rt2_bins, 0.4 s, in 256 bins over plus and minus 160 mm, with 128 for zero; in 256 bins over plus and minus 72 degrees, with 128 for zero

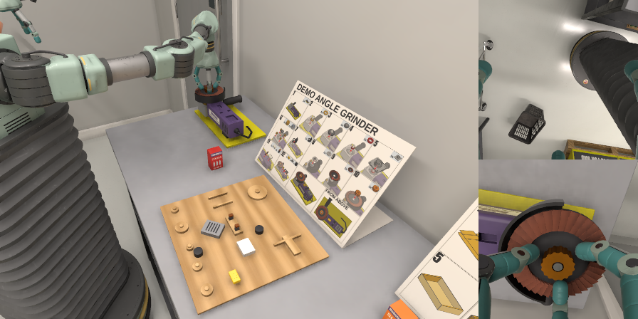R 628 -385 132, 0 0 -100, 89 45 0, 45, tips 0 -31 146, 28 13 146, -25 17 146. L 392 227 337, 0 0 -100, 0 -100 0, 142, tips 0 82 147, 71 -41 147, -71 -41 147. Base. Camera -439 -868 663, 75 25 -61, 31 -95 0

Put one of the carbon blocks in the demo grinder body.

0 113 121 149 128 128 135 206 128 136 125 118 124 125 136 123 125 128 128 128 128 128 128 0 128 128 128 128 128 128 128 128 128 128 128 128
